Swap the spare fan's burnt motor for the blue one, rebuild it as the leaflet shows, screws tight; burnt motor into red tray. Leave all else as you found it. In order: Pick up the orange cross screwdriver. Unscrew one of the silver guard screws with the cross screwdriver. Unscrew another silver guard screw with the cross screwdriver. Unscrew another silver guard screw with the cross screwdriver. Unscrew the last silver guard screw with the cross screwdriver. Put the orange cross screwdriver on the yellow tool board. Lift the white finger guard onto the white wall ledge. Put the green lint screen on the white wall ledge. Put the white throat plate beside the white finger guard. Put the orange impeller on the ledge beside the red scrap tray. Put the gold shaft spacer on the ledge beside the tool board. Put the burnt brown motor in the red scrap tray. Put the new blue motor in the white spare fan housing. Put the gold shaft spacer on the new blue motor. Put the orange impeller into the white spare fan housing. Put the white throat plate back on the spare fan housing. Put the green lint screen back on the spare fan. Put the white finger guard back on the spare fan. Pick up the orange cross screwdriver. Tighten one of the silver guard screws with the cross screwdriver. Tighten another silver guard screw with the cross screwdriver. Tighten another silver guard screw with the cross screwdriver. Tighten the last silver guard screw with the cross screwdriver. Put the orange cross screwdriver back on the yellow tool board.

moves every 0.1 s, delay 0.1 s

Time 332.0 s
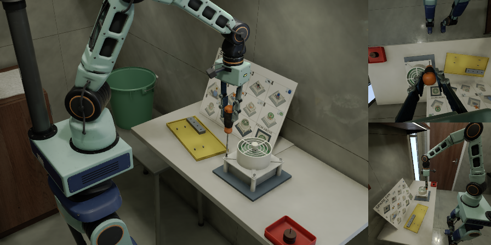C533 R535677541500600501434499575031e467563508

R500505500500560501500
R500505500501559500500
R499505500501559500500
R499505500501560500500e499500504
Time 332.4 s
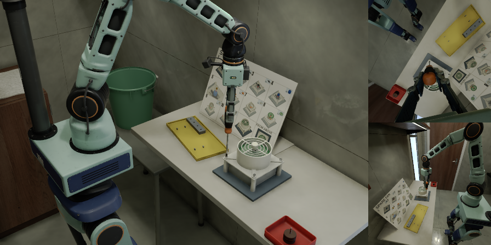C533 R535677541500600501517500599031e465562512

R499505500501560500500
R500505500501559500500
R499505500501559500500
R499505500501560500500
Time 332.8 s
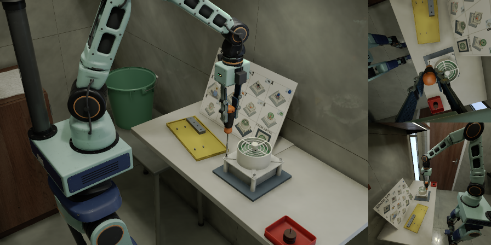C533 R535677541500600500588500548031e464562515

R499505500501560500500
R499505500500560500500
R499505501500559500500
R499505501500560500500
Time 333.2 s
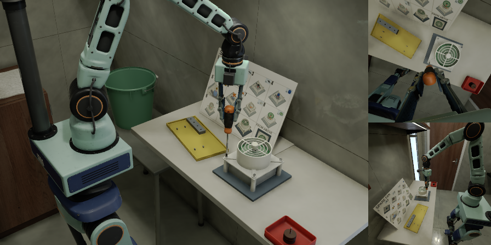C533 R535677541500600500592500461031e463562518

R499505501500555500500
R499501500500531500500
R500498500500503500500
R500497500500474500500
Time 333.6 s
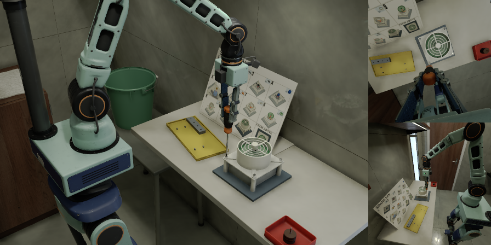C533 R534677541500600500555500416031e461562521

R501498499500452500500e502499491
R501499499500443500500
R501500499500442500500
R501500501500443500500
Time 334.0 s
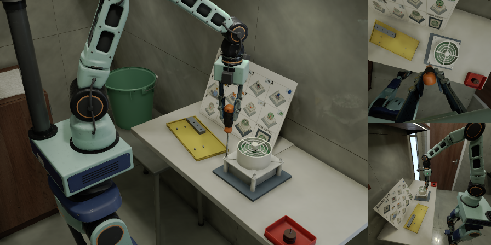C533 R535677541500600501596500472031e462562518

R501500501500442500500
R501500500500442500500
R500500500500442500500
R500500501500442500500
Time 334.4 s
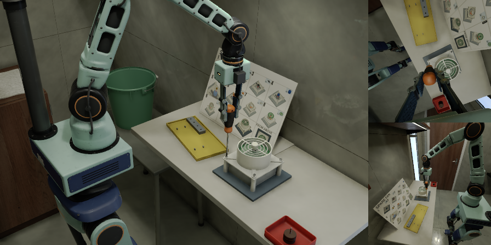C533 R535677541500600501583499557031e463562516

R500500501500442500500e504501491
R500500501500442500500
R500500501500442500500
R500500501500442500500
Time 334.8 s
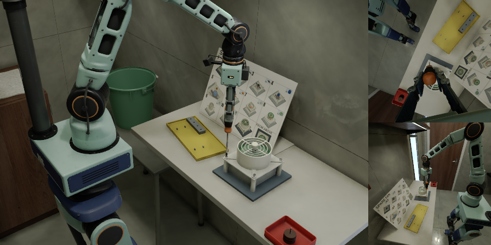C533 R535677541500600501508499600031e464562512

R500500501500442500500
R500500500500442500500
R499500500500442500500e504502490
R499500500500442500500
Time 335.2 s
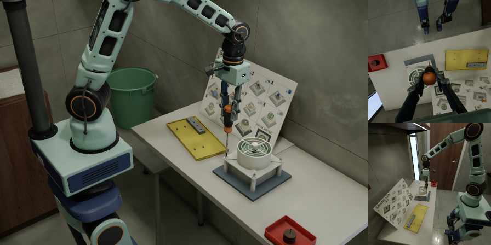C533 R535677541499600501428499569031e466563510

R499500500500442500500
R499500501500441500500
R499500500500442500500
R499500499500442500500e504503487
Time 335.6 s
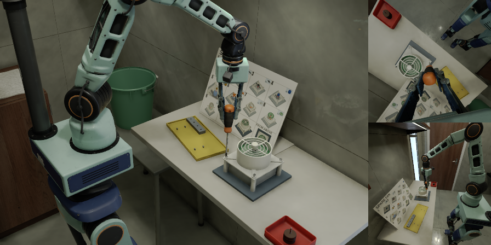C533 R535677542499600501401499487031e467563506

R499500499500442500500
R499500499500442500500
R499500500500441500500
R500500499500441500500
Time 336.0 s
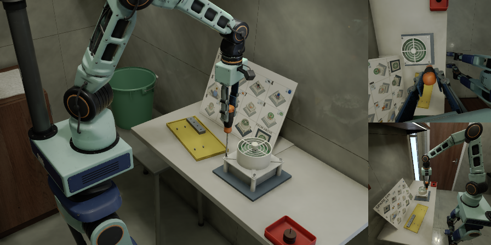C533 R534677541500600500447500415031e469564500

R500500499500442500500e508506481
R500500499500442500500
R500500499500447500500e510510478
R501500500500467500500
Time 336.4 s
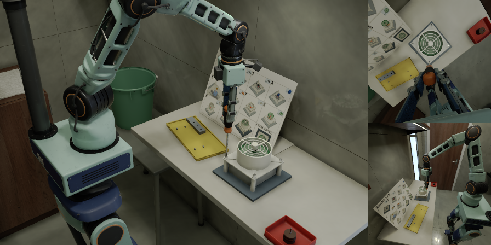C533 R534676541500600500532500405031e472567493

R501500500500489500500
hold
R500500500500500500500
hold
R500500500
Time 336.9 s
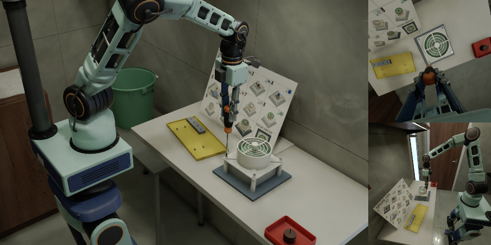C533 R534676541500600500550500413031e473569489

R499503500e503503496
R499506500500504500500e506506493
R500505500500524500500e503502500
R500505500500547501500
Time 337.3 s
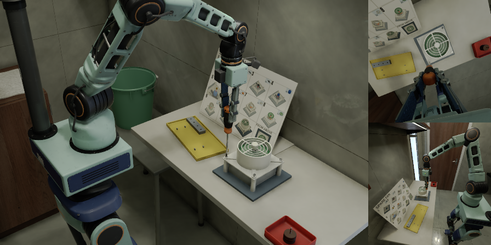C533 R534677541501600501548500412031e474570487

R500506501500557501500
R499505501500559500500
R499505501500559500500
R500505501500559501500
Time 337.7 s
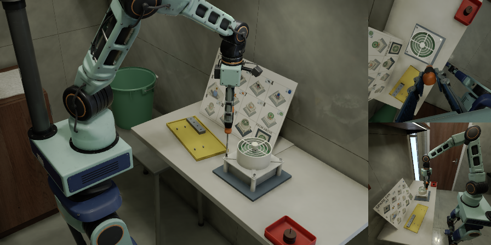C533 R534677541500600501471501404031e472567494

R500505501500559501500
R500505501500560501500
R500505500500560501500
R500505500500559501500
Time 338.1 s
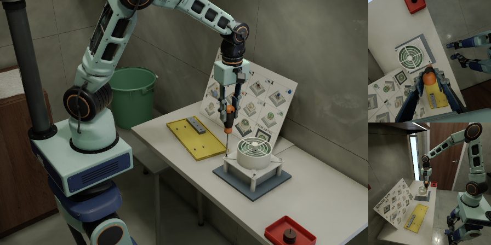C533 R535677542500600501407500463031e469564502

R500505500500559501500
R500505500500560501500
R500505500500559501500
R500505500500559501500
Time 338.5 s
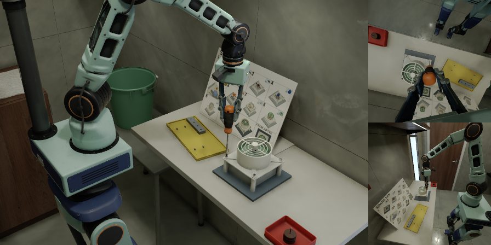C533 R535677541500600501413499549031e467563507

R499505500500559501500
R499505500501559500500
R499505500501560500500
R500505500501560501500
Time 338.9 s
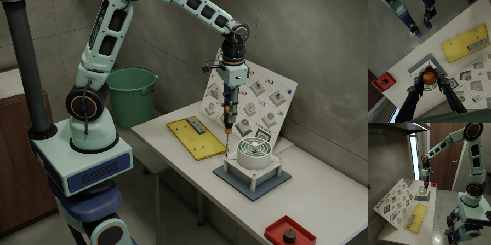C533 R535678541500600501483499599031e465562512

R500505500501560501500e500501504
R499505500501559500500e499500503
R499505500501560500500
R499505500501559500500
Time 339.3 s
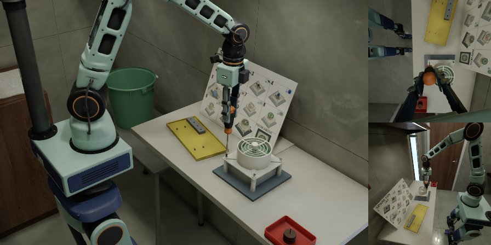C533 R535678541500600500567500574031e464562514

R499505500501560500500
R499505501501560500500
R499505501500560500500
R499505501500559500500
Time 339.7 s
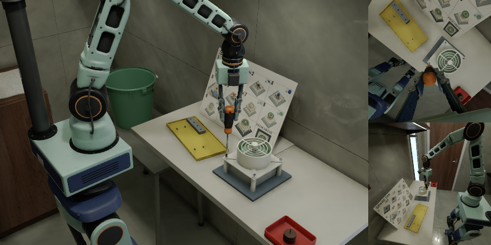C533 R535678541500600501600500493031e463562517

R499505500500559500500
R499504500500555500500
R500501500500532500500
R500498500500502500500
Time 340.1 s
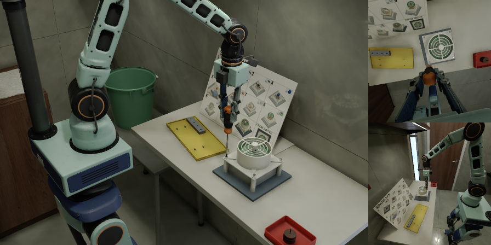C533 R534678541500600501559500420031e462562521

R500497500500473500500
R500497500500452500500
R501499500500444500500e503500491
R502500500500442500500
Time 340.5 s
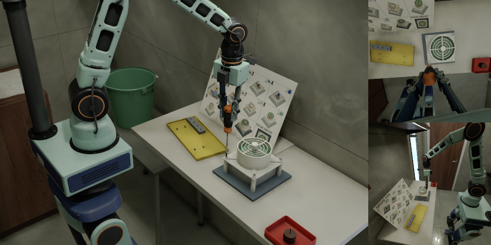C533 R534677541500600501582500442031e462562520

R501500500500443500500
R500500500500442500500
R500500500500442500500
R501500500500442500500
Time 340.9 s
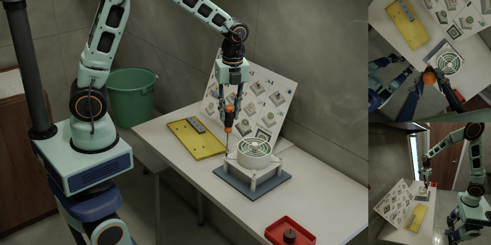C533 R535677541500600501596500527031e463562516

R501500501500442500500
R500500501500443500500
R500500501500442500500e504501491
R500500501500442500500
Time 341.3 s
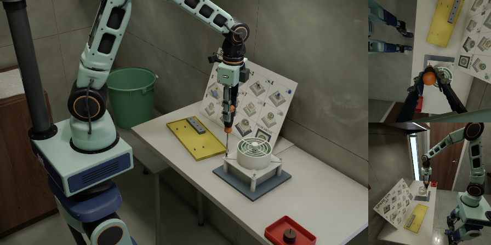C533 R535677541500600501540499591031e464562514

R500500501500442500500
R499500501500441500500
R499500501500442500500
R500500500500442500500
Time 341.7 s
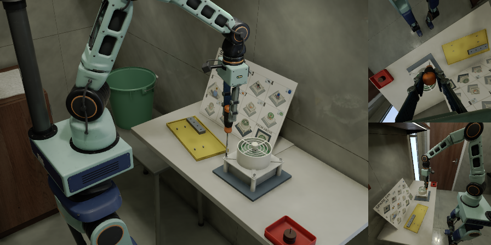C533 R535677541499600501455499589031e465562511

R500500500500443500500e504502489
R499500500500441500500
R499500500500442500500
R499500500500443500500
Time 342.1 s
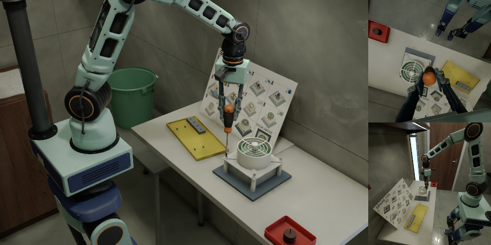C533 R535677541499600501402499520031e467563506

R499500500500442500500
R499500499500442500500e504503487
R499500499500442500500
R499500499500442500500
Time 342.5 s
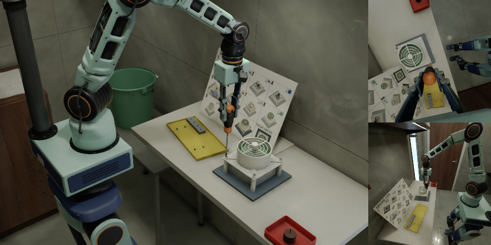C533 R534677541499600500422500437031e468564502

R500500499500442500500e507506482
R500500499500442500500
R500500499500443500500e509509477
R500500500500446500500
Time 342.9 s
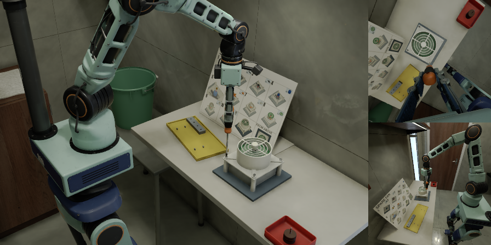C533 R534677541500600500500500400031e471566495

R501500499500467500500e508509482
R501500500501489500500
R500500500
R499500500500500500500
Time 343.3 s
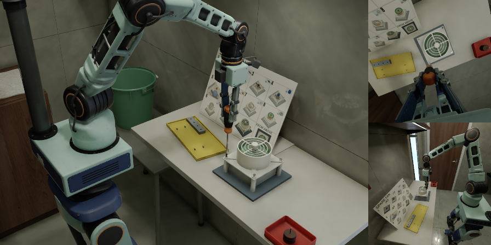C533 R535677541500600501550501413031e474570487

hold
R500503500
R500506500500504500500
R500505500500525500500
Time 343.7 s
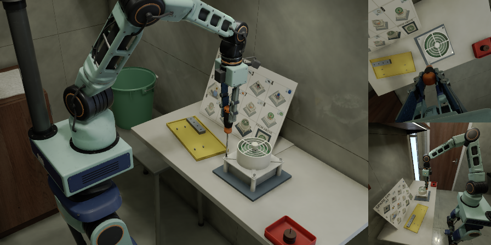C533 R534677541500600501550501413031e474570487

R500505501500547501500
R500505501500557501500
R499505501499560500500
R499505501500560500500
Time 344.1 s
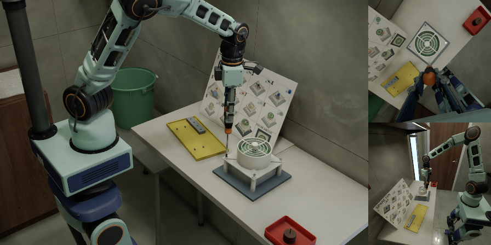C533 R535677541500600501494501400031e472567493

R500505501500560501500
R500505501500559501500
R500505501500559501500
R500505500500560500500
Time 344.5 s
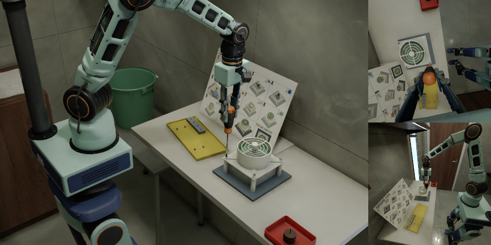C533 R535678542500600500418500442031e469565501

R500505500500561501500
R500505500500560501500
R500505500500560501500e500499507
R500505500500561500500e500500506
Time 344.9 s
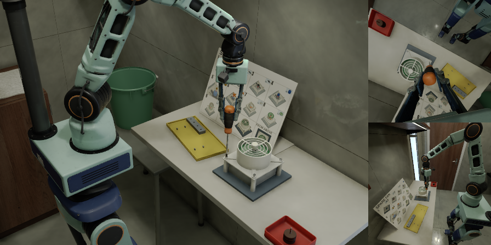C533 R535678542500600500404499527031e467563507

R500505499501557501500
R500505499501536501500
hold
R499505500
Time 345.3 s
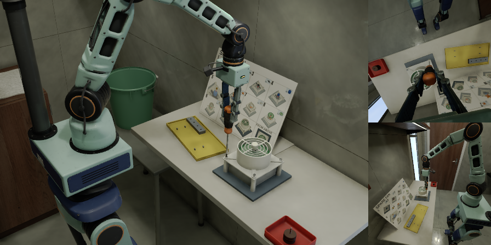C533 R535678541500600501447499585031e467563509

hold
R499505500500506500500
R499505499500524500500
R500505499501542501500
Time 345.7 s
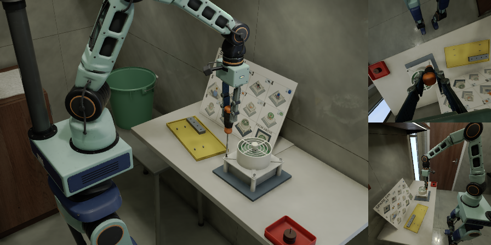C533 R535678542500600501450499587031e466563510

R500505499501551501500
R499505499500550501500
R499504499500533501500
hold
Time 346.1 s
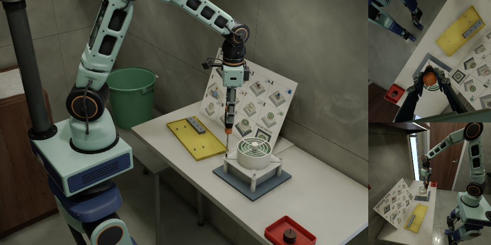C533 R535678541500600501512499599033e465563512

hold
hold
R499502500500495500500
R499500500500489500500
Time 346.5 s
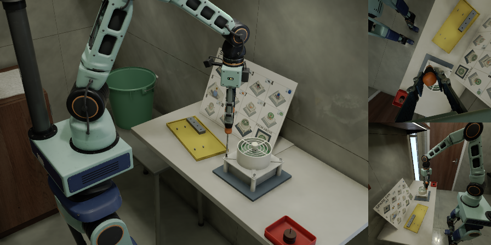C533 R535678541500600501522499598033e465563513

R500496500500491500500
R501492499500493501500
R502491496500475500500
R505492492500453500500
